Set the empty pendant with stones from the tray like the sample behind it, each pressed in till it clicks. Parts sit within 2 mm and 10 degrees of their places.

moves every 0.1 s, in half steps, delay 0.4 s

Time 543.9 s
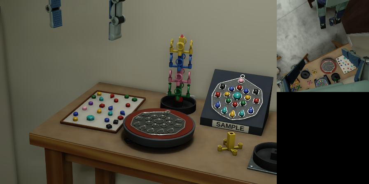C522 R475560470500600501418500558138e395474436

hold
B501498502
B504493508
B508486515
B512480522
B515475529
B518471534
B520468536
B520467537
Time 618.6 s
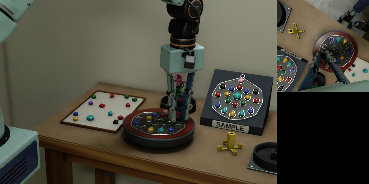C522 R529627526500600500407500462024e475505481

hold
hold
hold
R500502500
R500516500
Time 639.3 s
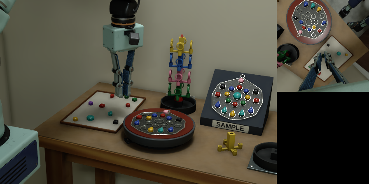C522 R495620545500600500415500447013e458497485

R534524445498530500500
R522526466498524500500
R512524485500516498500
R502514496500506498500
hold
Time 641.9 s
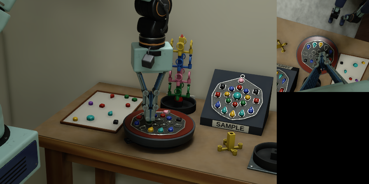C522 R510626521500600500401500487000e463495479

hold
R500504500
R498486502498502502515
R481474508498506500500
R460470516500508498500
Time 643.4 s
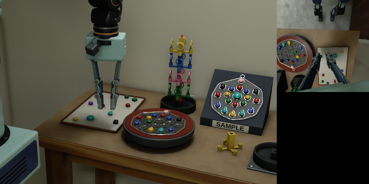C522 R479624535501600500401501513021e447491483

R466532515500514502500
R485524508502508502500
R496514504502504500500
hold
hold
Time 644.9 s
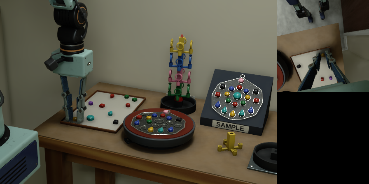C522 R458638544500600500406500533021e436498496

hold
hold
R500492500
R502482498
R517470494
R535462488500502500500
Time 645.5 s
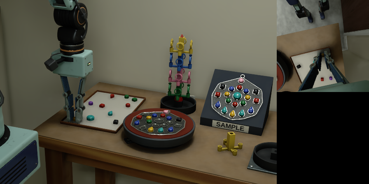C522 R458638544500600500406500533013e437498496

R561458478
R581460472500502502500
R592464469500502502500
R596468468
R594472466498502498500e530498483
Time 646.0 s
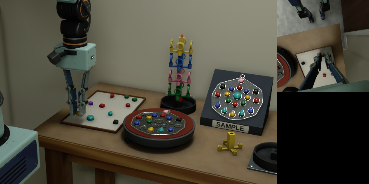C522 R462632543500600500406500533013e437495492

R596476466498504498500e532502487
R598482466500504500500e537506488
R598488466
R600494464500502500500
R598504466
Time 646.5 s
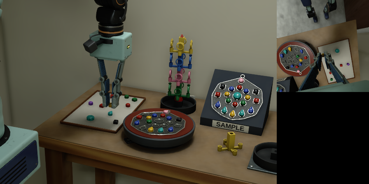C522 R490621533500600500406500535013e450492484

R584518471500502498500
R561528478
R535530488500502498500
R515526495
R504514500
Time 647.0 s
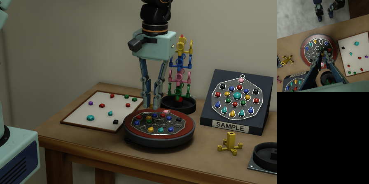C522 R516620524499600500407499537013e463497482

R500504500
hold
hold
R500506500
R500512500
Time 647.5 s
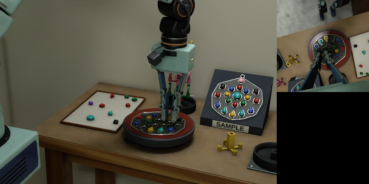C522 R523626521500600500408500538013e467501483

R500512500
R498508500500500500510
R500502500500500500507
R500502500
R500502500
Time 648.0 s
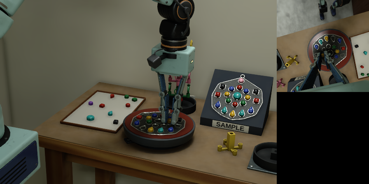C522 R523628521500600500408500538013e468502484

R500500500
R500492500
R500484500500500500480
R500486500
hold
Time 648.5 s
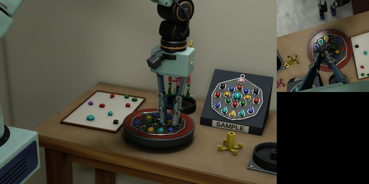C522 R523628521500600500408500538020e468502484

hold
R500504500
R500518500
R500530500
R500526500
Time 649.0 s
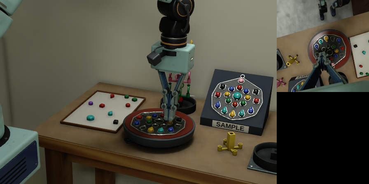C522 R523626521500600500408500538000e467501483

hold
hold
R500504500
R498486502498500500515
R488472517
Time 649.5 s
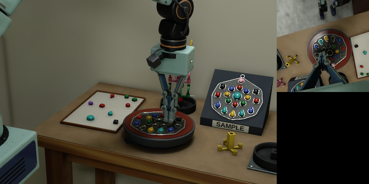C522 R523627521500600501408500538000e468501484

R472466537500502500500
R457476562
R445488581
R440494590500502500500
R438500592
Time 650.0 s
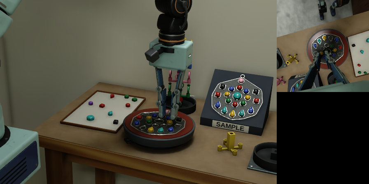C522 R520622525500600500408500539021e464499484

R442506590500502500500
R444510593
R448516597
R452520597502502500500
R458526596
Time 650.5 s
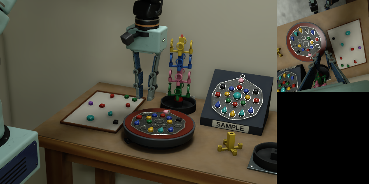C522 R505621549500600499409500540021e456504494

R466532595502502500500
R483538583
R501540566
R514532540502502500500
R516524520
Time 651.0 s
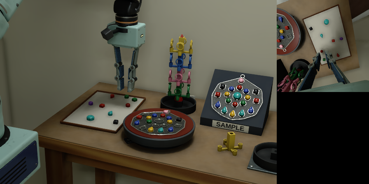C522 R492627575500600499409500542021e452519508

R511512507
hold
hold
hold
R500510502
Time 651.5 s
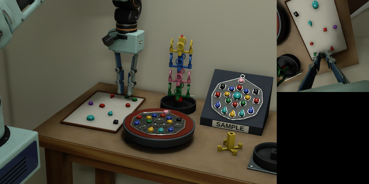C522 R494635586500600499410500543021e455533514

R500520502
R500518500
hold
R500502498
R500502500500500500488
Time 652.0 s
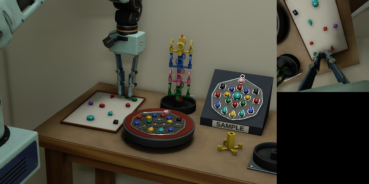C522 R494636586500600500410500543021e455533514

hold
hold
hold
hold
hold
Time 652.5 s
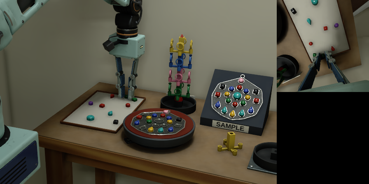C522 R494638586500600500410500543016e455535514

R500492500
R500480498
R503464492500502500500
R506452483
R514444459500504500500
R525442434500508500500
R531452419498508500500
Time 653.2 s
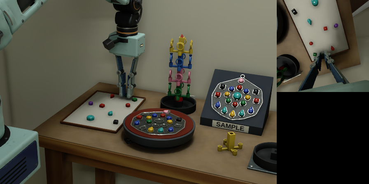C522 R494636586500600500410500543013e455533514

R533462411498508500500e499432456
R533474411498508502500e500444458
R534480407498508502500
R536488405498506500500
R534492405498506500500
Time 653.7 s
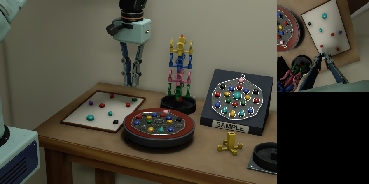C522 R499622572500600501412500547013e454516505

R534498407498508500500
R536502405500508500500
R534510407500508500500
R532518409498508500500
R528526425498506500500
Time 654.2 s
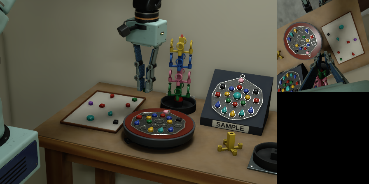C522 R508617547500600500415500553013e456502493

R522532442500506500500
R514532465
R506526485498502500500
R500514496498502500500
hold
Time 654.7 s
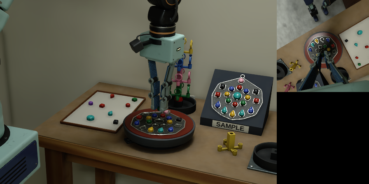C522 R517621522500600500419500559013e461497483

hold
R500506500
R500512500
R500512500
R500508500500500500510
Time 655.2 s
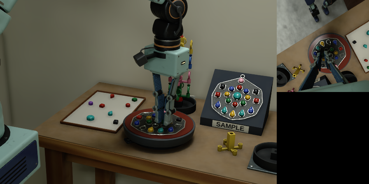C522 R519626517500600500421500561013e463498483

R500504500500500500507
hold
hold
hold
hold
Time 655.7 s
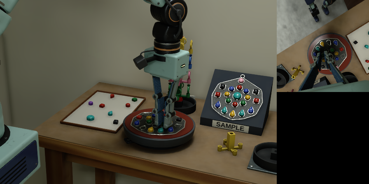C522 R519628517500600500421500561013e464499484

R500500500
R500492500
R500484500500500500480
R500486500
hold
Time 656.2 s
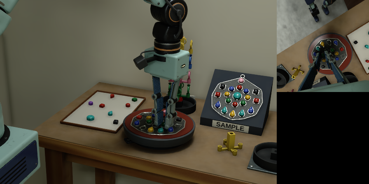C522 R519628517500600500421500561020e464499484

hold
R500502500
R500516500
R500530500
R498524500
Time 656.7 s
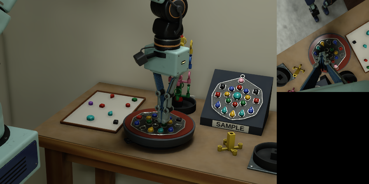C522 R519626517500600500421500561000e463498483

R500524500
hold
hold
R500504500
R498486504498502502515
